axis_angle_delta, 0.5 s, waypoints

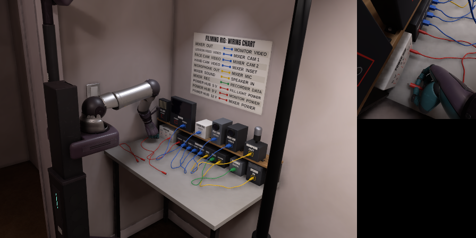R 636 235 25, 40 45 -80, -3 -87 -50, 0, tips 18 37 106, 19 56 108, 6 45 63, -10 43 56, -21 38 54. Base. Camera -597 -1245 858, 66 67 -34, 72 -69 5

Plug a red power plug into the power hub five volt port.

position: 2.9 0.0 0.1; rotation: 0.58 -0.29 -0.76 0.4; thumb: 0.4 2.5 -1.9; index: 0.5 -2.2 -1.8; middle: 0.0 0.0 0.0; ring: 0.0 0.0 0.0; little: 0.1 0.0 0.0
